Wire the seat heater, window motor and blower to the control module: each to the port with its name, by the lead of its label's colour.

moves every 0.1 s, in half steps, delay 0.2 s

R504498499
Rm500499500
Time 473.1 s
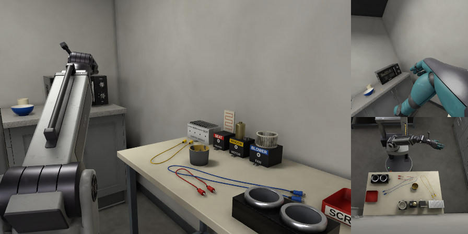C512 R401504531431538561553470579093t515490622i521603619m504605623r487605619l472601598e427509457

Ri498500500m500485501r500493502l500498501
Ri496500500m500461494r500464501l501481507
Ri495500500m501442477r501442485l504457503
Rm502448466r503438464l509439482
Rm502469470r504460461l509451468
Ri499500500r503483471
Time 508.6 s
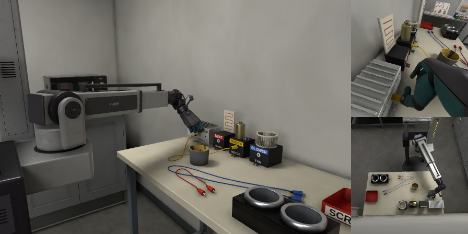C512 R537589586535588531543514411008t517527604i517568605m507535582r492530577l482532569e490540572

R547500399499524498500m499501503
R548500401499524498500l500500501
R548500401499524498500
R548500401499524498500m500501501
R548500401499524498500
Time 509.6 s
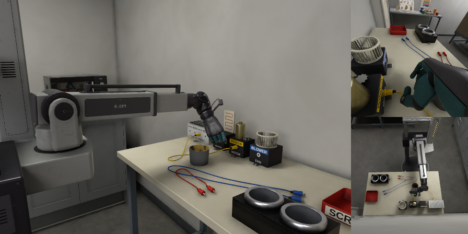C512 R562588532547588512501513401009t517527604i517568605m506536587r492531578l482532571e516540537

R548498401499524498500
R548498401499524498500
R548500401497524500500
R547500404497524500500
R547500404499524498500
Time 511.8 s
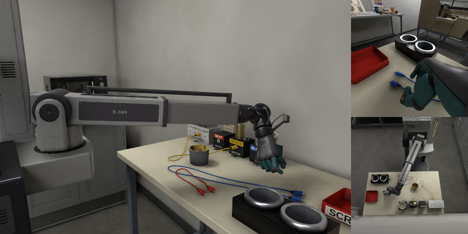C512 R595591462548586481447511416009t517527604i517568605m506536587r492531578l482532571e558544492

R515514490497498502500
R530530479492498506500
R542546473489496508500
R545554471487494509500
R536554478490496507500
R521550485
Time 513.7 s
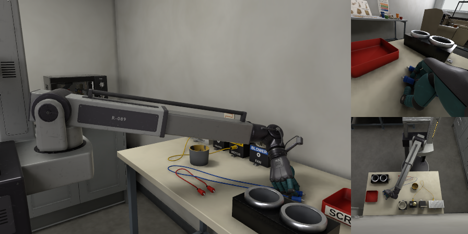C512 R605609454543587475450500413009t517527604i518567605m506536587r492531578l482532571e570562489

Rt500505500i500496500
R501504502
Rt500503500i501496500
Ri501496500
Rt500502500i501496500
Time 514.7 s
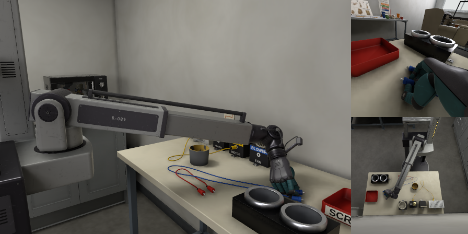C512 R605609454543587475451500413000t518534604i519561604m506536586r492531578l482532571e570562489

Rt500506497i501493496m500498496r500499496l502499496
R500504500t500507497i501492496m501498496r500499496l502499496
Rm501498496r500499496l501499496
Rm500499496r500499496l501499496
Rt499507497m500499496r500499496l501499496
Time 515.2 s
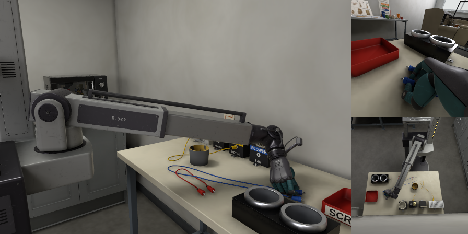C512 R605609454544587475451500413000t519535603i519559603m507533580r492530573l483530564e570563489

Rm500499496r500499496l501500497
Rm500499496r500499496
Rt499507496m500499496r500499496l500501498
hold
Rm500500497r499500496l500501499
R502498499t500511494i503488493m500501498
R502486499t500515491i503484490m500501498
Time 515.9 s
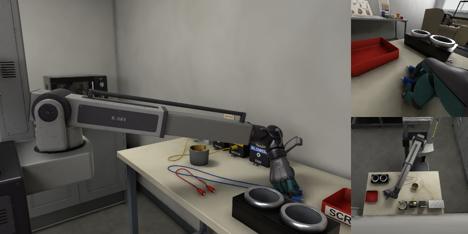C512 R605609454543587475451500413000t519535604i519559604m507532573r492528567l483530558e570563489

R500464503500494500500t500513492i503486491m500501498r500501497l501500500
R495442506502486499500t500509495i502490495m500500498l500500499
R482436520503480500500t500506496i501493496r500500497
R469440539504472499500
R458454559504466499500
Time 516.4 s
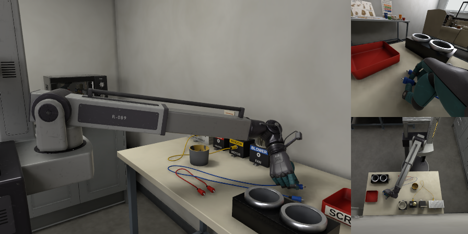C512 R604600455545587479457501410000t518536604i519559604m507533570r492529564l483531556e565553489

R449474567504464499500l501500501
R445488575506464501500
R445496575506464501500
R445500575504466502500t500508495i502490494
R447500574504466502500t500510494i502489493
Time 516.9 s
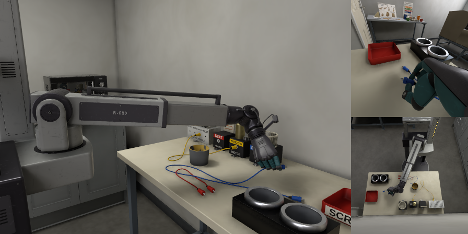C512 R592592473548588498487505401000t518536604i519559604m507532569r492529563l483531556e541545497

R447500574504466502500t501508495i502490494
R448500575505464504500t501510494i502489493
R451502576505464504500t501511493i503487492
R456500580505466504500t501513492i503486491
R481506577505464504500t501515491i503485490
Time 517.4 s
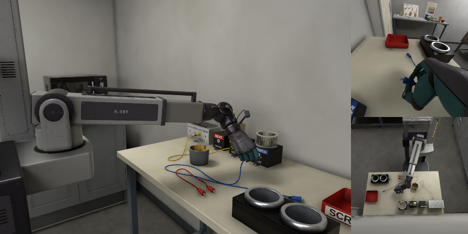C512 R578592492545588514516508402000t518536604i519559604m507532569r492529563l483531556e525544504

R518516568505464504500t501515490i503484490
R543528551505468504500
R546538534504474502500
R534534518503482500500
R520522508501490502500
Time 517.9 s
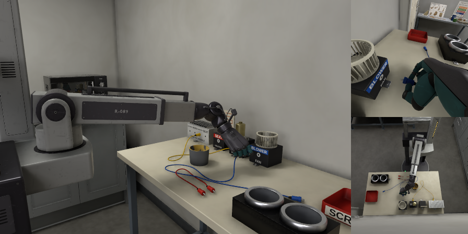C512 R577596512534589531547513413000t518536604i520559604m507532569r492529563l483531556e522547510

R508510501501494502500
Rt501512492i501488493
Rt500507495i500493496l501500500
R503500500t501507495
Rl501500501
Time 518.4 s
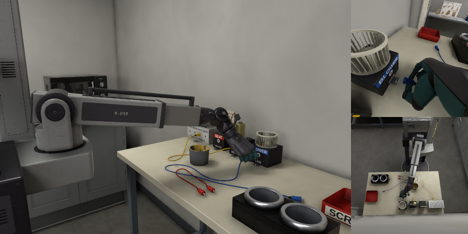C512 R580600514531589535554514417000t518536604i521559604m507532569r492529563l483531556e524550509

R503500500500502500500
R511498502500510500500
R522496504502516499500
R527498511502514499500
R525500514
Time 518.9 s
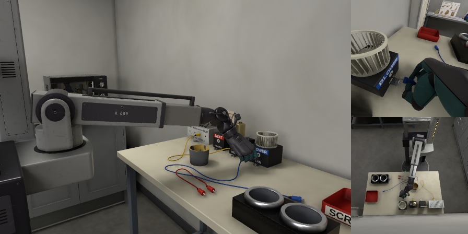C512 R582600514533588534550514414000t518536604i519560604m507532569r492529563l483531556e527549511

R523500516
R524500513
R520500511
R517500510i502491495
R514500510t503508496i502489493
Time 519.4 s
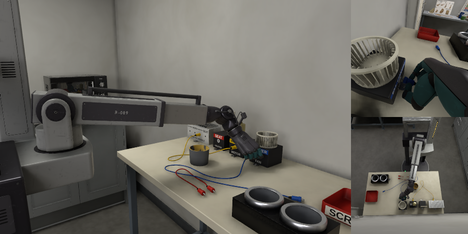C512 R588600517534588532546514412000t518536603i519560604m507532569r492529563l483531556e532549515

R513502508t503509495i503487492
R509502506t502511494i503486491
R508502504t502513493i503485490
Rt502514492i504483489
R504500502
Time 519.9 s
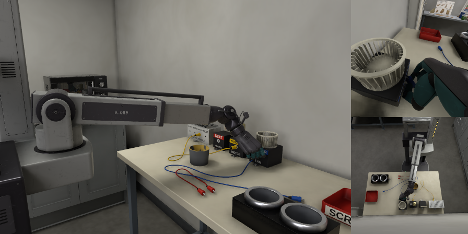C512 R591599519535588533546514412000t518537603i519560604m507532569r492529563l483531556e535550516

hold
hold
R508502504498502501500
R511502509498504501500
R514502510498504501500
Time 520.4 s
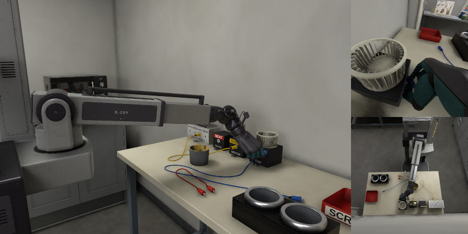C512 R591599519535588533546514412000t517537602i519559604m507532569r492529563l483531556e535550516

R514504510t504512494
R510504508498502501500t503512495i503487491
Rt503513495
Rt503513494
Ri503487491
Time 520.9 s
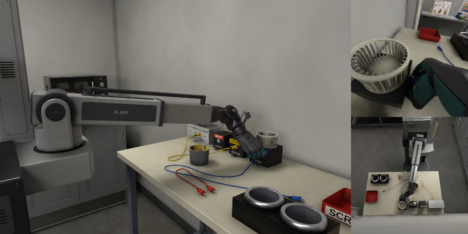C512 R592600519536588531543514411000t517542600i520553601m507532569r492529563l483531556e537550518

R511502509
R515504511501500502500t503513492
R518504515
R518504515500500500500
hold
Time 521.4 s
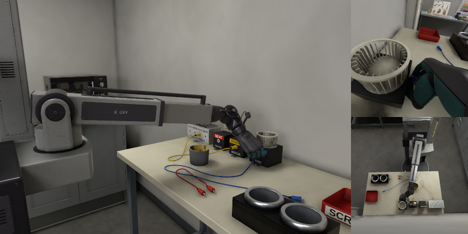C512 R592600519536588530542514410000t517543601i520552601m507532569r492529563l483531556e537550519

hold
R521506517498502501500
R525506519498506501500
hold
hold
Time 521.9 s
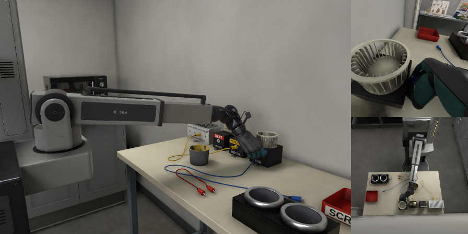C512 R592600519536588529540514409000t517543601i520552601m507532569r492529563l483531556e538550519

R512506511
R501508502
R482510488
R466510475i503487490
R454508466t503512493i503488491
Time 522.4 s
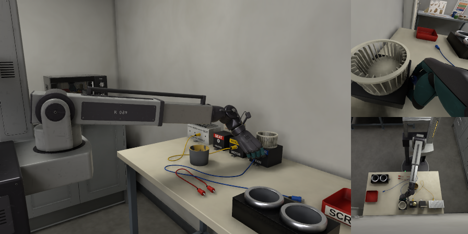C512 R592600519537588529539514409000t517543602i520552602m507532569r492529563l483531556e536551519

R453508464t502509495i502491493
R457514466
R460518467t502510494
R467522474i502490493
R479522483
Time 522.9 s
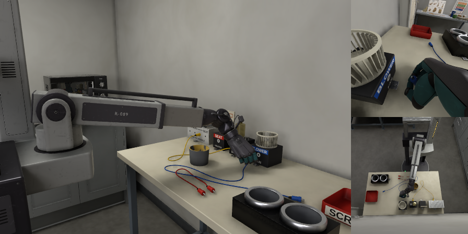C512 R580603511537588529539513409000t517543602i520552602m507532569r492529563l483531556e524553510

R489516491
R495510496
hold
R500502500i502490492
hold
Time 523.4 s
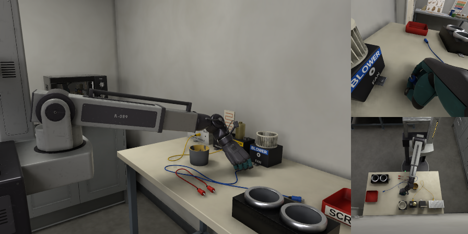C512 R576607507537589529539513409000t517543602i520552602m507532569r492529563l483531556e521556508

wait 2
R500506500t502509495i502491493
R500510500i502492494m500500501l500500501
R503508500t502503498i501497497m500500503r500500503l500501504
R503504500t500494501i499507501m500501506r500501505l500500505
Rt500487501i498514502m500502514r499502511l500500511
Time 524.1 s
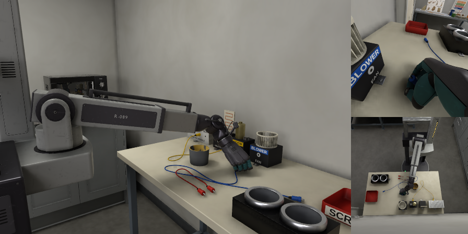C512 R575608507536589529539513409000t517542603i520552603m507532569r492529563l483531556e521557508

Rt499487502i498514502m499504516r499502509l500501511
Rt500488503i498510502m499504513
Rt500496500r500501503l500502505
Ri499504501r500501502
hold
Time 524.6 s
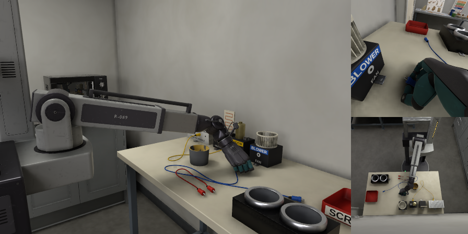C512 R576608507537589529539513409008t517527605i518565604m506536585r491531576l482531568e521557508

Ri499503501
Ri499503501m500501503
hold
Ri499503502
hold
R502498499
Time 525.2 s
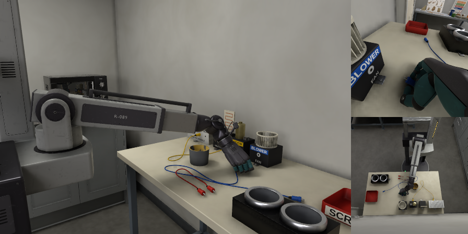C512 R575608507537589529539513409009t517528604i518568605m506536586r491532578l482532570e521557508

R500494500
R499490498
R499488498i500498499m500500499
R499490498m500499498
hold
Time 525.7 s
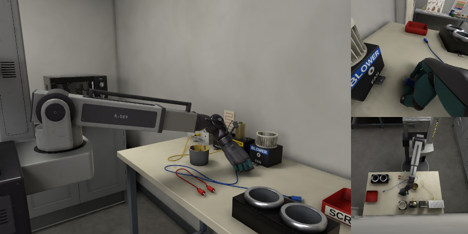C512 R575607507537589529539513409010t517528604i517570606m506537589r491532578l482532570e520555508

hold
hold
R499480498
R492460496
R474450491
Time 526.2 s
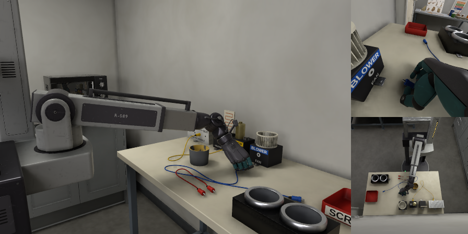C512 R575604507536589529539513409009t517528604i517568605m506536587r491532578l482532570e520553508

R458450485
R455456485
R462470487
R477482492
R489492495
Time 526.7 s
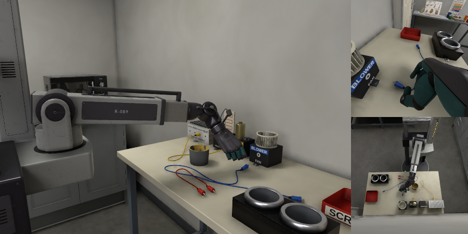C512 R566593504537588529539513409009t517528604i517568605m506536587r491532578l482532570e512544505

hold
hold
hold
R513516505498500497500
R527532511495498493500
R540548516494496487500
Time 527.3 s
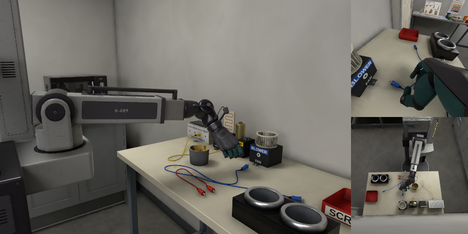C512 R564591503537589529539513409009t517528604i517568605m506536587r491532578l482532570e508542504

R545556515491494484500
R535556512494496487500
R519548506
R508532501
R504516499
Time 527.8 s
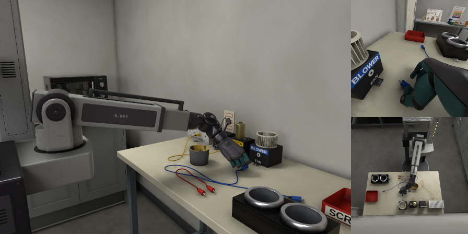C512 R573603506544586525543504410009t517528604i517568605m506536587r491532578l482532570e513555508

hold
R500502500
hold
hold
R503502500
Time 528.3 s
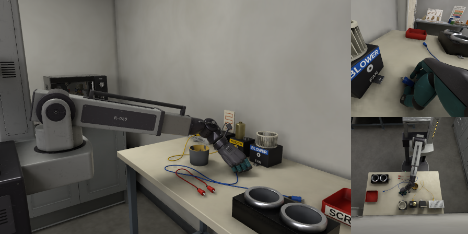C512 R574608506545586525543504410009t517528604i517568605m506536587r491532578l482532570e514559508

R503506500500502500500
R501510502500504500500
R501510502500504500500
R501510502500504500500t500501500i500498500
R501508502t500504500i500496500
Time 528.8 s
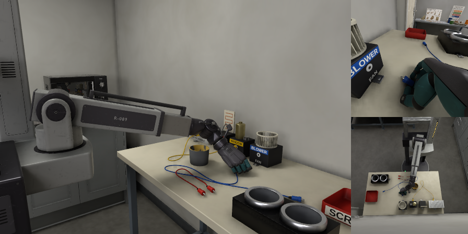C512 R574609506545586524542504409009t517528604i518567605m506536587r491532578l482532570e514560509

R501504502
Rt500504500i500496500
Rt500503500i500496500
Ri500496500
Rt500502500i500496500
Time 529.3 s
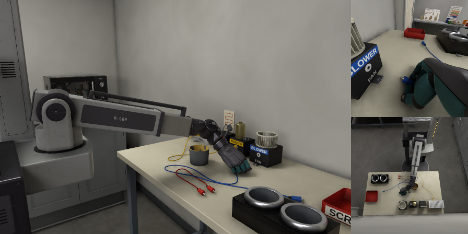C512 R574609506546586523540503408003t517531604i518563604m506536587r491532578l482532570e515561509

Rt500499500i500499500
Rt501503498i501496498m500500499r500499498l500500499
Rt501507496i502493496m500498496r500499496l501499496
Rt501509496i502492495
Ri501492496m500498496r500499496l502499496
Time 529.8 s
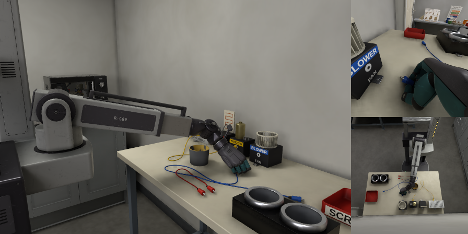C512 R574609506546586523540504408000t518533604i519559604m506536586r491532578l482532570e515561509

Rm500498496r500499496l501500496
Rt500508497i501492496m500498496r500499496l501500496
Rm500499496r500499496l501499496
R501502502500500500500t500510495i502489494m500499496r500499496l501500496
R502496503500498503500t501515491i503485490m500499496r500499496l501500496
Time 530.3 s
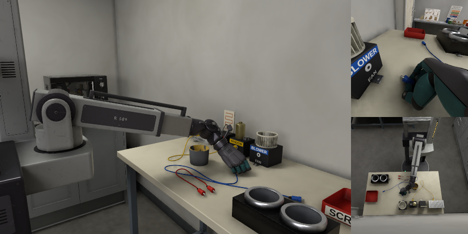C512 R574609506546586523540504408000t518535604i519559604m506533580r492530572l483532563e515561509

R504488502499496508500t502516490i504484489m500499496r500499496l500500497
R505476504498492514500t502515491i503485490m500499496r500499496l500500497
R506470505498488521500t501510495i502489494m500500496r500500496
R509470506497484527500t501507496i502492495r500500496
R509476506495484528500m500501498
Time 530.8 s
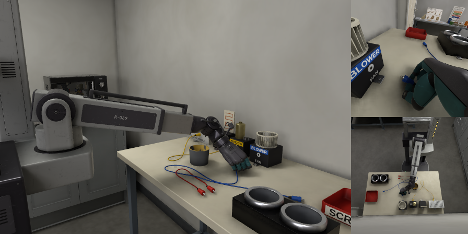C512 R574606507540589524543505410000t518536604i519558604m507532574r492529567l483531558e517557509

R507482507496484525500i502491495m500501498r500500497
R507486507495488521500
R506492505498492514500
R504498502500496507500
R501500502
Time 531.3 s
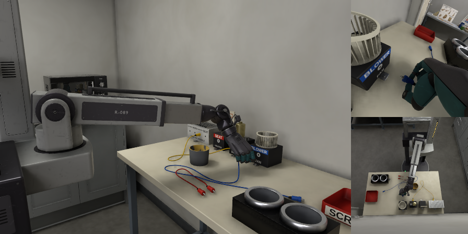C512 R575601509515596524553512416000t518536604i519559604m507532570r492529564l483531556e526547509

hold
hold
hold
R514498510494504509500
R527496521487508516500
R533496526490508514500t500508496i501490494
